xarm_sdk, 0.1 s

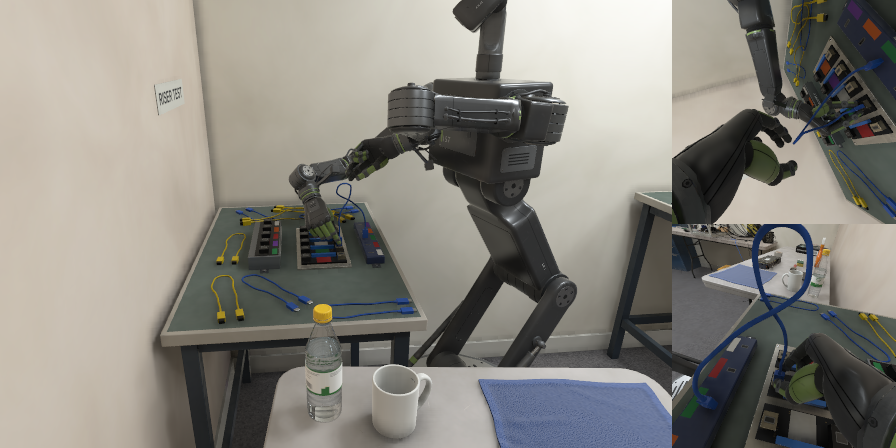R 393 -132 45, -44 21 -87, 38 93 3, 1, tips 15 35 124, 16 56 126, 6 45 63, -11 43 56, -22 42 51. L 353 -97 243, 84 19 -51, -17 98 9, 28, tips 15 -25 124, 24 -68 125, 7 -68 125, -10 -40 66, -21 -39 60. Base. Camera 832 1007 553, -33 -87 -35, -93 36 -1
right.set_servo_cartesian([393.3, -131.6, 45.2, 177.9, -29.3, 158.8])
right.set_gripper_position(5)
right.move_thumb(14.9, 34.8, 123.8)
right.move_index(16.5, 55.7, 126.1)
right.move_middle(6.1, 45.1, 63.1)
right.move_ring(-10.6, 42.6, 55.7)
right.move_little(-22.3, 42.0, 50.8)
left.set_servo_cartesian([353.2, -96.6, 242.6, 170.2, 58.7, -178.6])
left.set_gripper_position(248)
left.move_thumb(15.0, -25.2, 124.4)
left.move_index(24.0, -68.1, 125.4)
left.move_middle(6.6, -68.4, 125.3)
left.move_ring(-10.2, -40.2, 65.8)
left.move_little(-21.0, -39.1, 59.8)
base.move(0.0, 0.0, 0.0)

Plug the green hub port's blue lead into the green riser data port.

right.set_servo_cartesian([393.3, -131.5, 45.0, 178.0, -29.3, 158.8])
right.set_gripper_position(80)
right.move_thumb(14.9, 26.8, 123.8)
right.move_index(15.0, 65.1, 125.5)
right.move_middle(6.1, 44.1, 64.6)
right.move_ring(-10.7, 42.7, 57.1)
right.move_little(-21.7, 41.0, 52.2)
left.set_servo_cartesian([353.6, -96.4, 242.3, 170.2, 58.7, -178.6])
left.move_thumb(15.1, -24.7, 124.2)
left.move_index(23.6, -68.3, 125.7)
left.move_ring(-10.2, -40.1, 65.7)
left.move_little(-20.6, -39.1, 59.9)
base.move(0.0, -0.1, 0.0)
